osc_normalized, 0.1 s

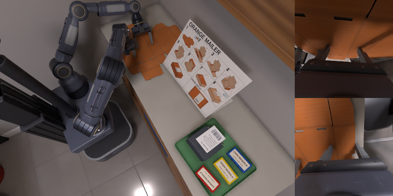R 447 83 16, 3 -1 -100, -99 15 -3, 72. L 588 113 18, -10 -62 -78, 99 -16 0, 90. Base. Camera 240 -570 865, 17 37 -91, 84 -53 -6

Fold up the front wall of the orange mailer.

[-0.001, 0.002, 0.006, 0.000, 0.000, 0.000, -0.27, 0.000, 0.000, 0.000, 0.000, 0.000, 0.000, -0.64, 0.000, 0.000, 0.000]
